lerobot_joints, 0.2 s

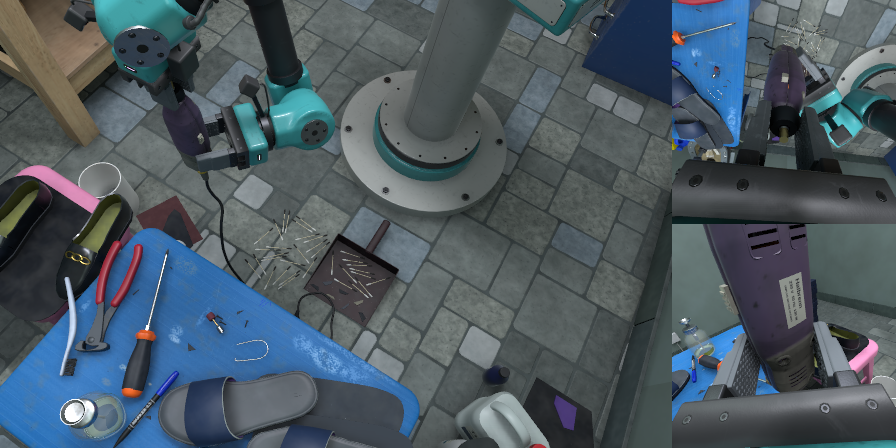R joints -5 92 88 -157 100 161, 721 -23 208, 94 -35 6, -35 -94 0, 53. L joints -12 68 62 156 -57 -44, 731 -27 356, 0 0 -100, -94 -33 0, 26. Camera 895 433 917, -32 -27 -91, -74 67 7
{"right_j1.pos": -5.2, "right_j2.pos": 91.8, "right_j3.pos": 88.5, "right_j4.pos": -156.6, "right_j5.pos": 100.3, "right_j6.pos": 161.3, "right_grip.pos": 57, "left_j1.pos": -12.0, "left_j2.pos": 68.4, "left_j3.pos": 61.6, "left_j4.pos": 156.4, "left_j5.pos": -56.9, "left_j6.pos": -44.2, "left_grip.pos": 28}

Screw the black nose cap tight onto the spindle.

{"right_j1.pos": -5.2, "right_j2.pos": 91.8, "right_j3.pos": 88.5, "right_j4.pos": -156.8, "right_j5.pos": 100.6, "right_j6.pos": 161.2, "right_grip.pos": 14, "left_j1.pos": -12.0, "left_j2.pos": 68.4, "left_j3.pos": 61.6, "left_j4.pos": 156.2, "left_j5.pos": -56.9, "left_j6.pos": -70.6, "left_grip.pos": 22}
